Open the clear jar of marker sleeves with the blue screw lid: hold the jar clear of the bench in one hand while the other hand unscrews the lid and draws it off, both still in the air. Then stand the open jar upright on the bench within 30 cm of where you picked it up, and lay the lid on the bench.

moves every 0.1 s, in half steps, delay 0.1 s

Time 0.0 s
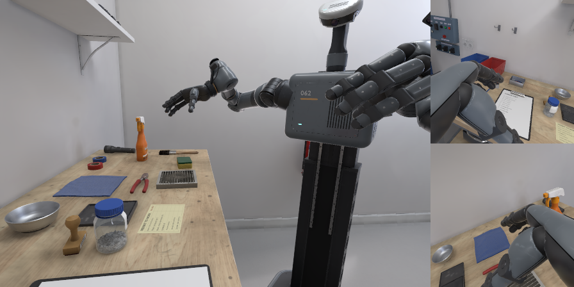C512 R469514457456564437417498555096t517487622i529606624m506607625r482607621e533511555 L551504329438567541568519571096t517513622i529394624m506393625r482393621e657536354

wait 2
Lr501511502
Lr504542495
Lr505563468
Lr503550450
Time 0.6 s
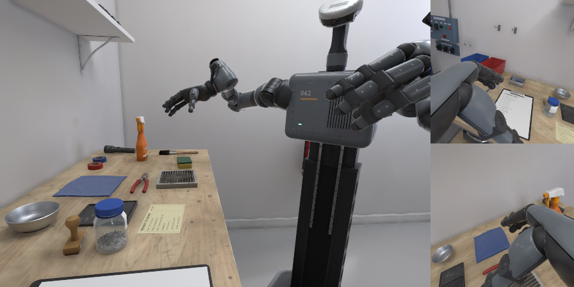C512 R469514457456564437417498555096t517487622i529606624m506607625r482607621e533511555 L551504329438567541568519571096t517513622i529394624m506393625r486439613e657536354

Lr501522458
hold
R500500500 Lr500501493
Lr500500495
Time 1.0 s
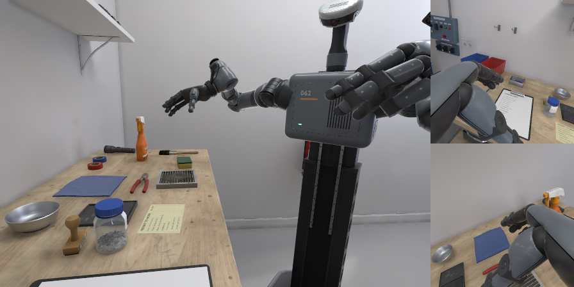C512 R469514457456564437417498555096t517487622i529606624m506607625r482607621e533511555 L551504329438567541568519571096t517513622i529394624m506393625r487461571e657536354

R497504497498498499500 L499500502r500499496
R492512491497498497500 L496500505498502499500
R480528477491494495500t500506502i499494501m500494500r501494500 L492502509496502499500t500494502i499506501m500506500
R469544462487490494500t500511502i499489501m500489500r501489500 L487504512494502498500t500489502i499511501m500512500
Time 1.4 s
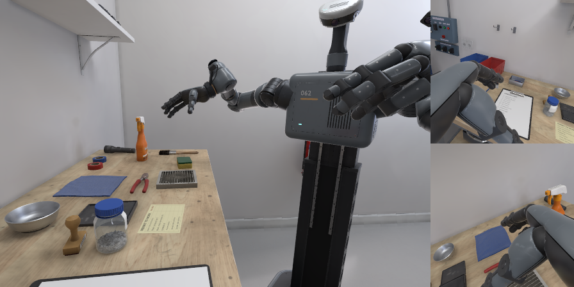C512 R467517454459563434415501553096t517488622i529604624m506605625r482605621e532511555 L550505330439568540568520570096t517512622i529396624m506395625r487460567e657536354

R461556450483486493500t500507502i500497501m500498500r501494500 L483504517493504496500t500488501i499507500m500512500
R458564439481484491500t500520503i499490502m500494500r500495500 L480504520491506495500t500495500i500505500m500505500
R460568433481482494500t500502500i500497500m500496500 L479506521491506495500t500497500i500503500m500503500
R463568427481482497500t500510501i500493501e456496472 L479506521490504496500t500497501i500505501m500503500
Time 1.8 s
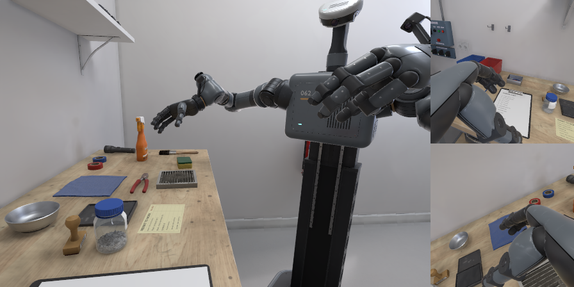C512 R457531439472554420409513540075t517503625i528593626m506596625r483596621e525512551 L545506335443573537572522566078t517501624i528406625m506406625r487460567e655535353

R467564423483482498500t500492498i500504499e446492461 L480504523490504496500t500491501i500506501m500506500r500500497
R469562420484482500500t500501500i500499500m500497500e443498453 L480504523491506498500t500499500i500501500m500501500r500500499
R473558415485484502500t500514500i500492500m500494500e444512446 L480508523493506496500t500494500i500503500m500502500r500500499
R477554411488484505500t500498500i500502500m500499500e448532438 L479508521491504495500t500503499i500498499m500499500r500500502
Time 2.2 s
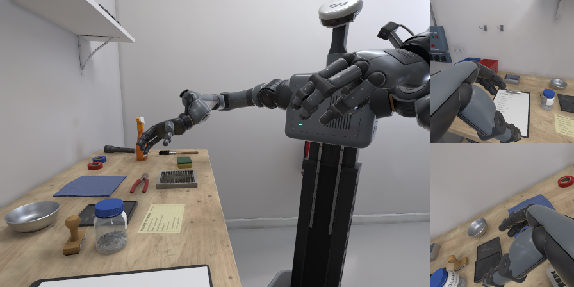C512 R451543423482545413406517528069t517506625i528591626m506593625r483596621e513512541 L542507340446577535575524562070t517496624i528410625m506409625r487460565e653534352

R483550408491482508500t500506500i500498500m500498500 L479508521491504495500t500504499i500497500m500498500
R487548406492482509500t500488498i501506499m500504500 L480508523490506496500r500500501
R492542403494482510500i500503499 L480508523490506496500
R496538404497484513500 L480508523491506495500
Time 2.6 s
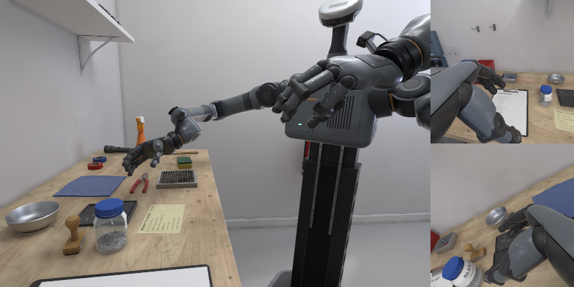C512 R447553403491539408402512515076t517501624i528594625m506595625r483596621e505525526 L537510345450581531578526557076t517499623i528407625m506407625r487460567e650532351

R500532409498484514500t500497499 L480510523491506495500
R501528413499486513500 L480512523490504496500e483502501
R504520429501488511500 L483510520491504498500
R505514449501492508500 L487508518494504498500
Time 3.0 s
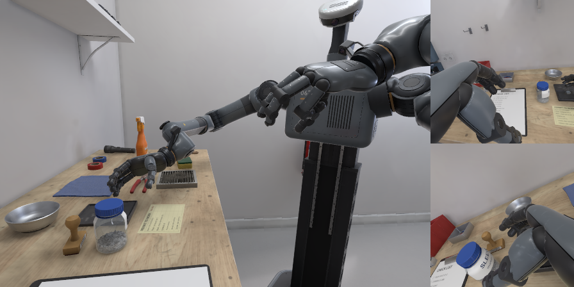C512 R447560383497538407400502504080t517498623i528595625m506595625r483596621e501533511 L533512349454585527581528552076t517500623i528407625m506407625r487460567e646532351

R504506471500496506500e504524474 L492504512497502497500
R502502489500498503500e508522488 L496502507498502499500
hold
L499500502
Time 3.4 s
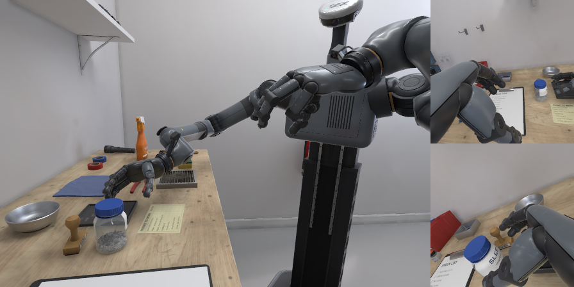C512 R447560381498538408400500502080t517498623i528595625m506595625r483596621e502537508 L532513351455585526582528551076t517500623i528407625m506407625r487460567e645532351

hold
hold
R500500497
R499504492
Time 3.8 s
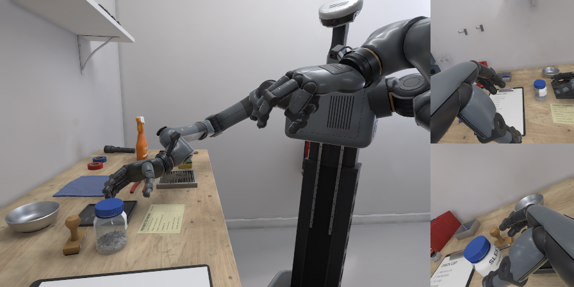C512 R447560381498538407400500502080t517498623i528595625m506595625r483596621e502537508 L532513351455585526582528551076t517500623i528407625m506407625r487460567e645532351

R498510485
R495518469e509528465
R493526457e514538451
R493530451499500502500e516538445
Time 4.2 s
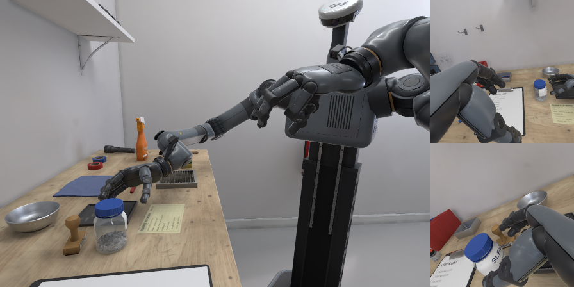C512 R446564375498538407400500502080t517498623i528595625m506595625r483596621e503542501 L532513351455585526582528551076t517500623i528407625m506407625r487460567e645532351

R494530452t500504500i500499500m500497500r500498500e520538443
R497524458t500506500i500496500m500495500r500495500e522534448
R499518465t500506500m500495500e521528455
R500512473t500506500i500497500m500495500r500495500e516520466
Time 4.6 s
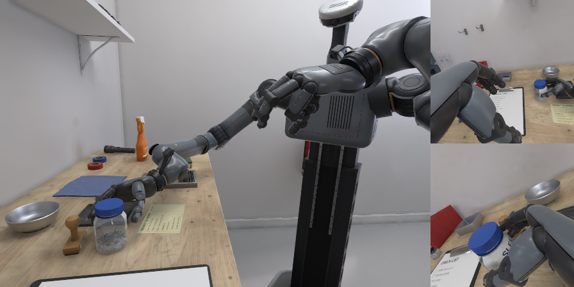C512 R445570365498537407400500502071t517503623i528592625m506591625r483592621e507549489 L532513351455585526582528551076t517500623i528407625m506407625r487460567e645532351

R500508479t500506500i500497500m500495500r500495500e511512475
R501504487t500505500i500496500m500495500r500495500e509508484
R500502494t500505500m500495500r500495500e508508491
Rt500505500i500496500m500495500r500495500e505506497
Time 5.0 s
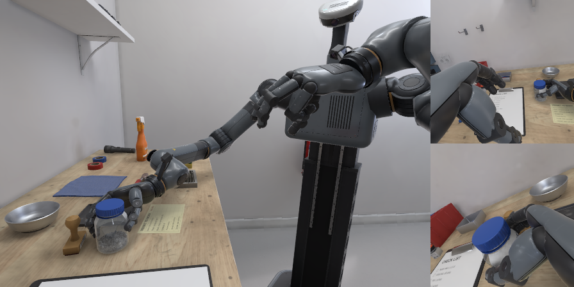C512 R444572362498537407400500502061t517509623i527588625m506586625r484586621e509551485 L532513351455585526582528551076t517500623i528407625m506407625r487460567e645532351

R500500500t500499500i500496500m500500499r500501500
Ri500496500m500501500r500501500
Ri500496500
R500498500t500501500i500496500
R502492501t500507500i500497500m500498500r500499500 L497502503498500499500
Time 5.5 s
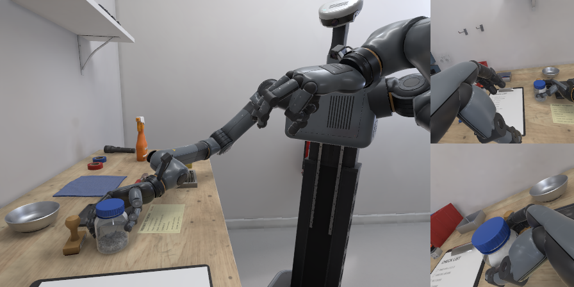C512 R444572362498538407400500502060t517508623i527583625m506586625r484586621e509551485 L532513351455585526582528551076t517500623i528407625m506407625r487460567e645532351

R503484500t501524498i499490499m500493499r500497500 L495504506496502499500
R511470502502496504500t503537493i499481497m500489498r500495500 L491506513494502498500
R524458505503490508500t504540490i498478496m500488498r500494500 L487510518494504498500
R546456508505486512500t504540489i498475495m500485497 L482512521493504496500
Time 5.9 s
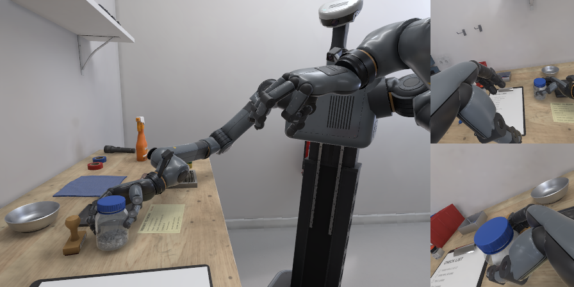C512 R446567362499539408400498500054t516513623i527582625m506585625r484586621e508550488 L530514352456587524583528549076t517500623i528407625m506407625r487460567e643531350

R566458510507482514500r500493499 L479514524490504496500
R583470512507482514500 L479514524490506496500
R594480514505482515500 L480516523490506496500
R600488513507482514500 L482518521491506495500
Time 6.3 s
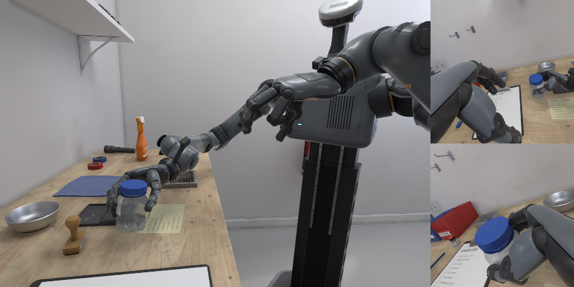C512 R462560364506543410402488488054t516513623i527582625m506585625r484585621e509550497 L526518357460589520585529543076t517500623i528407625m506407625r487460567e640530350

R602490515505484512500 L480518523491506495500
R603492513505484512500e527520529 L479516524490504496500
R603494513505484512500e543532521 L480516523490504496500
R600492513505484512500e555540516 L482518524491506495500
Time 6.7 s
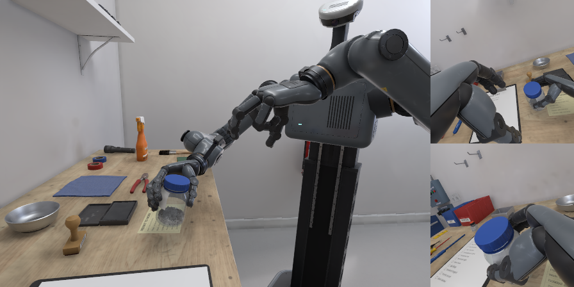C512 R487558367513549414406478474054t516513623i527582625m506585625r484585621e515555503 L521522363464592514588529537076t517500623i528407625m506407625r487460567e636529350

R593492512504486511500e560542510 L483518522493506496500
R574492509503488508500e554534505 L484516518491504498500
R553494506502490507500e543524503 L487512512494502498500
R530496502502494504500e524514500 L491508511497502497500
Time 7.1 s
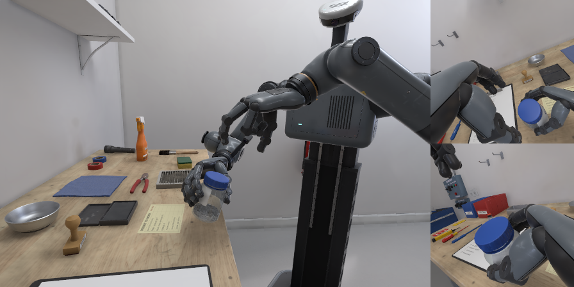C512 R503557369516553417410473465054t516513623i527582625m506585625r484585621e527562504 L518526366466594510590529533076t517500623i528407625m506407625r487460567e632529351

R513500501 L495504506
R504500501
L500500500
hold
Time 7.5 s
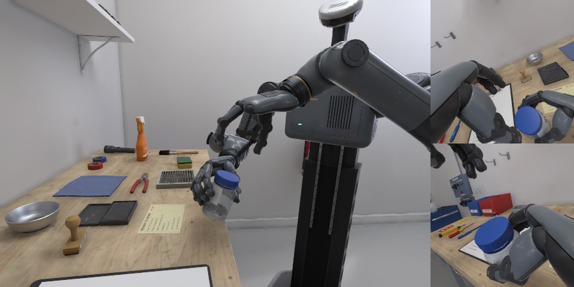C512 R506557370517554417411472463054t516513623i527582625m506585625r484585621e529563504 L517526367467594509590528532076t517500623i528407625m506407625r487460567e631529351

hold
hold
hold
L497508503
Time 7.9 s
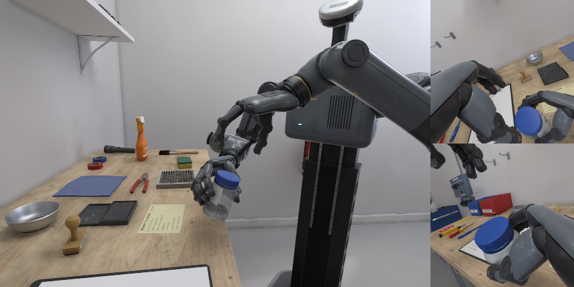C512 R506557370517554417411472463054t516513623i527582625m506585625r484585621e529563504 L517526367467594509590528532076t517500623i528407625m506407625r487460567e631529351

L493520505497500500500
L488538508496500499500e494518510
L482552511497498497500e491522513
L478560513497498497500e491522513
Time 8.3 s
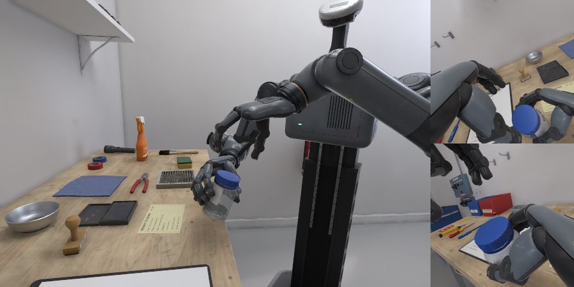C512 R506557370517554417411472463054t516513623i527582625m506585625r484585621e529563504 L515532369468594508591528532076t517500623i528407625m506407625r487460567e630532352

L478560510t500496500i500501500m500503500e491520513
L483548507498500499500t500491500i499507500m500508500e495516512
L490534505498500499500t500487500i499510500m500512500e498512509
L495520503t500488500i499510500m500512500
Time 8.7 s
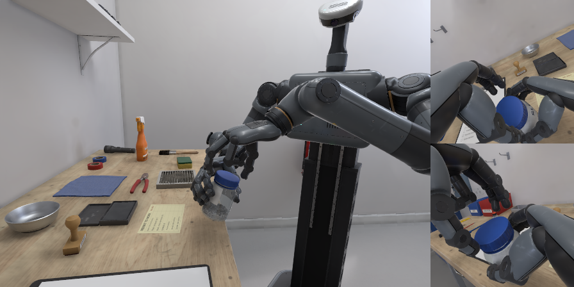C512 R506557370517554417411472463054t516513623i527582625m506585625r484585621e529563504 L510544371469595506591527532065t517494623i527411625m506413625r487460567e629535355

L497508500t500501500i499510500m500512500
Lt500499500i500499500m500505500
L500504500t500492500i500501500m500499499r500500499
Lr500500498
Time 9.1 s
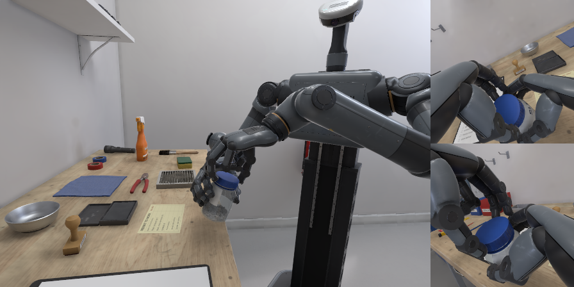C512 R506558370517554417411473464053t516513623i527582625m506585625r484585621e529563504 L510545371469595506591528532057t517492623i527413625m506423624r487460566e629536355

Li500504500m500499500r500500498
Rt505539489r500493500 Li500505500r500500498
Lm500501500
hold
hold
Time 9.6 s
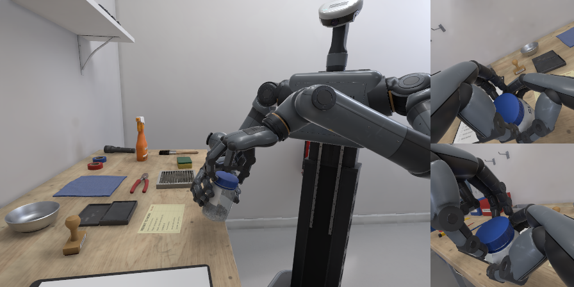C512 R506558370517554417411473464053t517513623i527582625m506585625r484585621e529563504 L510545371469595506591528532057t516491623i527413625m506423624r487460564e629536355

hold
L500504500506482500500
L502504501513462498500
L502502504520442496500t501492500
L500500506522426496500t502490500i500503500m500503500e452484506
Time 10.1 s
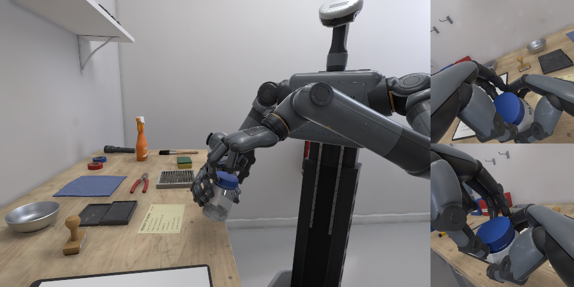C512 R506557370517554417411472463053t517513623i527582625m506585625r484585621e529563504 L510546371469595506580522556053t515489623i527417625m506422624r487460564e626537357

L500498506528412495500t502490500i500503500m500505500r500500499e438446491
L500496503531402495500t503490500i500504500m500507499e424416487
L500496503531398495500t504489499i500504499m500509498e415406497
L502496504531396495500t504488498i500505499m500512497r500499499e413406511
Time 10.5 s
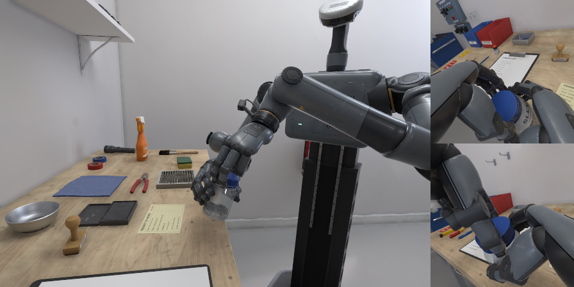C512 R506557370518554417411472463053t517513623i527582625m506585625r484585621e528563504 L511547372469595507534504594050t514486624i527420625m506421625r487460563e611522355

L502494504532396494500t505487498e419412522
L500492506532396494500t508485499i500505500m500512498e423416533
L500492506534396495500t509485499i499506500r500500499e430428540
L499492504534396495500t509484498m500512497e442436542
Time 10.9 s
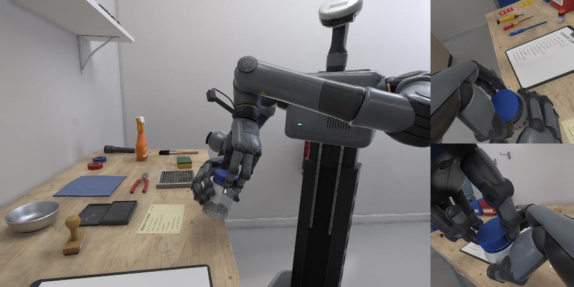C512 R506557370518554418411472462052t517514623i527581625m506585625r484585621e528562504 L511547372469595506460481590047t511485623i527420625m506423625r487459562e595505362

L497492503534396495500t510484498i499509499e449442543
L496492499532394496500e460452539
Rt501536490i498473495m500484497 L494492495532394496500t511488498i499512498r500500499e467464535
Re514506505 L495492493532394496500t512484497i498516497m500506499e476474530
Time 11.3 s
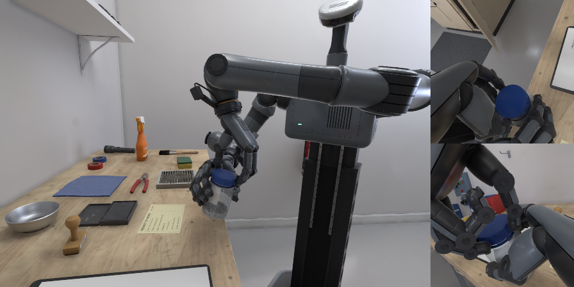C512 R506557369519554418411473462052t520515623i527583625m506585625r484585621e527562504 L511546374470595506410469530033t511476622i527421624m506433622r487459561e587495370

R503500505497502503500 L495492490532394496500i498515498m500505500e486494517
L496494486534394498500t506487497i499509499e498514499
R502498507e512506508 L496498486534394498500t505487497i499511499m500507499r500499499
Rt500537490m500487498r500494500e509510508 L499502486534396495500t504491498i499510498m500507498r500499498
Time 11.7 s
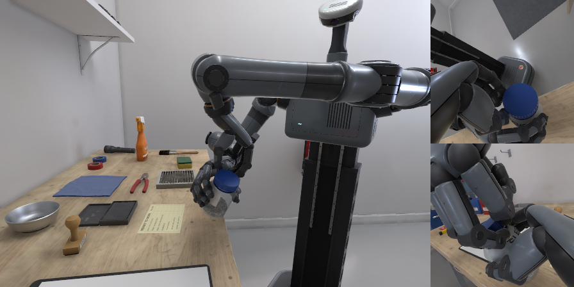C512 R506557369518555419412473462052t519514623i527583625m506583624r484583621e528562503 L509545374469595506416475452009t514460618i526431623m506438622r487459561e586497371

L501504487534398495500t504500501i500506499m500504500r500499497
L501502490534396495500t503505503i500503500m500501501e569546436
Rt505539489i498475495 L504502490534396495500t502513505i500498501m500497502r500499498e584552435
L504502490535396496500t501522507i500495502m500490503r500502509
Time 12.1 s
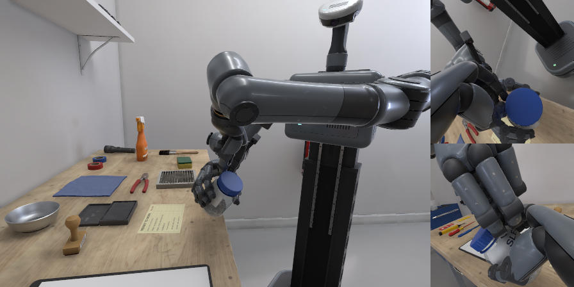C512 R506558369517555418412472463052t514513623i527581625m506582624r484583621e529563503 L508545373469595505474497403000t515453617i525437623m506443622r487458558e599508359

L505504488535398496500t502529507i501493501m500488502
L505506488530418497500t503531506r500502507
L504508493514458499500t504531505m500494501r500500502
Rt511538489m500492498r500494499 Lt504525502
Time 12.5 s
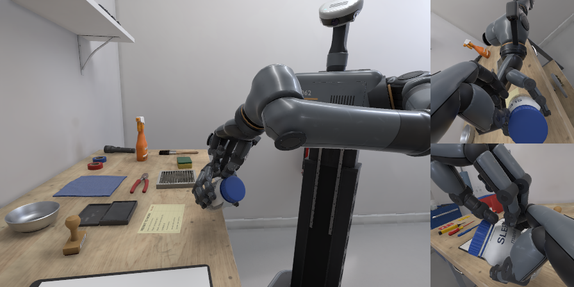C512 R507559369517555418412472463048t509515623i527581625m506578624r485578621e529563504 L509543372469595505538518409029t516475623i526430624m506430624r487460566e614516352

Rt514538489r500495499 L501510498501498498500t504519501m500499500
Rm500495499r500495499 L501510498
Rt515538489i498474494r500500501 Lt504510501
Lt505507500
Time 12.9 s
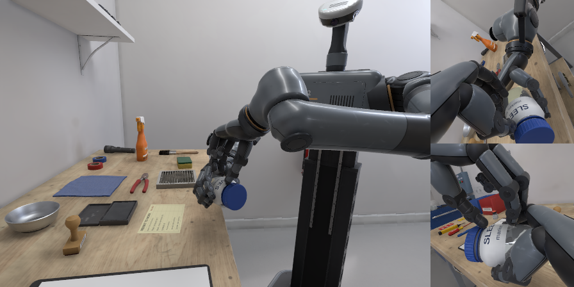C512 R506559370517555418412472463047t511516623i527582625m506577624r485573620e529563504 L508544372469595505539518410038t516484624i526430624m506430624r487460566e614516352

R500498500500500500500r500504501 L500500500500500500500t505505500
Lt505504500
Lt505502501
Rt511537489r500497499 Lt504499501
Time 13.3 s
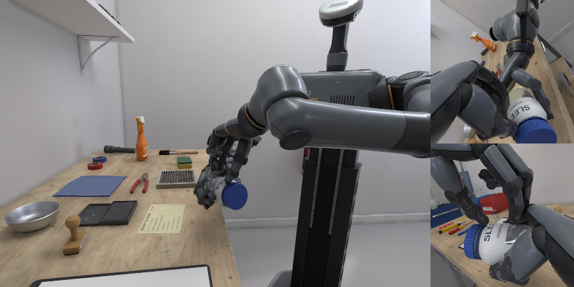C512 R507559369517556419412472462047t514516623i527583625m506577624r485577621e528563504 L508543372468595505539517409039t517485624i526430624m506430624r487460566e614515352

R499496502 Lt504498501m500500501
Lt504497500
Rt511537489m499496499r500501500 Lt504497500
Lt504496500
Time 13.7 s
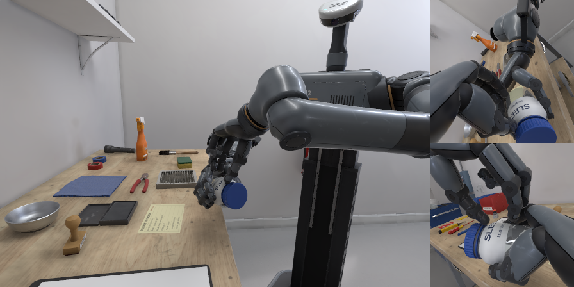C512 R507559370517556419412472462047t515516623i527583625m506577624r485574620e529563504 L508543372468595505539517409036t517482624i526430624m506430625r487460566e614515352

L504504501t503496500
Lt503496500
Rm499496499r500499500 Lt504496500
Lt504496500
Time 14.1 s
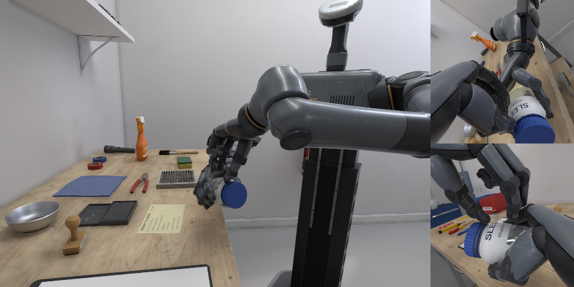C512 R507559370517556419412472462047t516516623i527583625m506577624r485575620e529563504 L508543372468595504539517409033t516479624i526430624m506430625r487460566e614515352

Lt504496499
Rt510537489m499496499r500501500 Lt504496499
Lt504496499
hold
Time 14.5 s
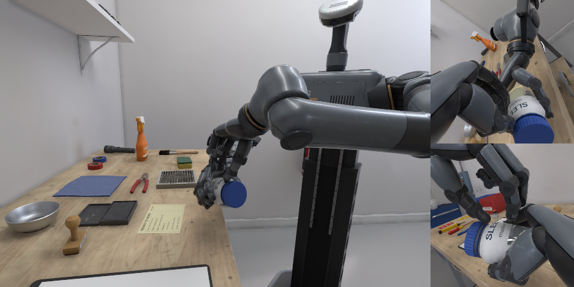C512 R507559370517556419412472462047t517516623i527583625m506577624r485575620e529563504 L508543372468595504539517409031t516477624i526430624m506430625r487460566e614515352

Rm499496499r500499500
hold
Lt505497500
Rm499496499r500501500
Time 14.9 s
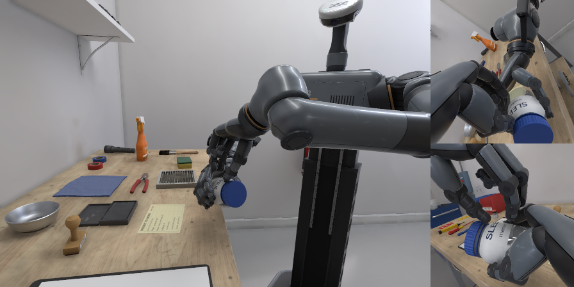C512 R507559370517556419412472462047t517516623i527583625m506577624r485574620e529563504 L508543372468595504539517409030t516477623i526430624m506430625r487460566e614515352

hold
L502500504
Rm499496499r500499500 L502494504
L503480503
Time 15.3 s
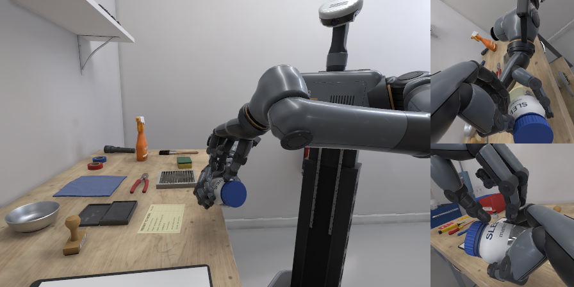C512 R507559370517555419412472462047t518516623i527583625m506577624r485575620e529563504 L508543372468595504539517409030t517476623i526430624m506430625r487460566e614515352

L506466500t504500500i500498500m500498499
Ri497470494m499496499r500501500 L515450495t499508500i501493500m500493499
Rt504535490m499496499 L528438490t496515500i501488500m500487499
L537436482t496518500i501484500m500484500
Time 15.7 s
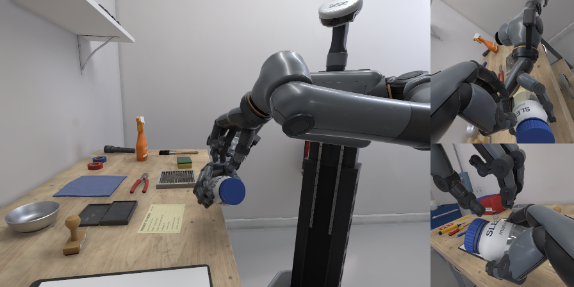C512 R506559369517555418412472462047t521517623i527584625m506577624r485575620e529563504 L511533371469595505539517410042t519482624i526423624m506423624r487460566e616511349

Rm499496499r500499500 L541442480t497519500i502483500m500483500
R500498500497498497500 L532458485t499513500
R500496500494496495500 L521472492500502500500m500494500
R499496502490496494500t504535490r500501500 L508486497489534501500
